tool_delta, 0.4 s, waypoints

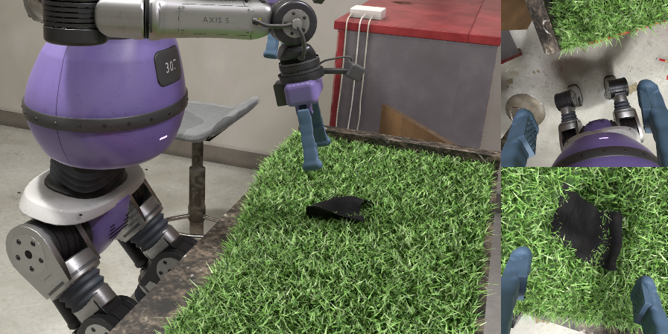R 122 374 1027, 25 97 -6, -22 0 -98, 100. L 73 283 1386, 0 100 0, -35 0 -94, 100. Camera 1303, 1 37 93, 100 -4 0

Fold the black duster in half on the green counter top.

R528500554501499500463 L500500500
